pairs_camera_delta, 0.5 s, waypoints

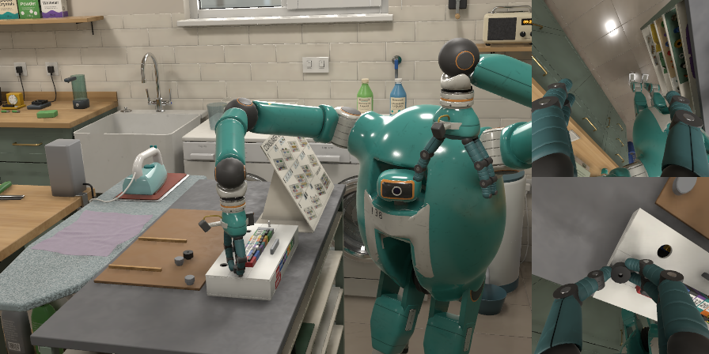R -67 215 1573, 6 95 29, -28 -27 92, 19, tips 0 -20 145, 12 14 146, -12 18 147. L 357 8 1255, 4 95 30, -72 -18 66, 126, tips 0 75 145, 12 -74 147, -12 -74 147. Base. Camera 1647, -5 -95 -30

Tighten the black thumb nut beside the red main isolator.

R: position x=+2 y=-1 z=+2 rotation rx=-3.3 ry=-57.7 rz=-17.9 grip=+14 thumb thumb_x=+0 thumb_y=-6 thumb_z=+0 index index_x=+0 index_y=+9 index_z=+0 middle middle_x=+0 middle_y=+6 middle_z=+0 | L: position x=+0 y=+0 z=+0
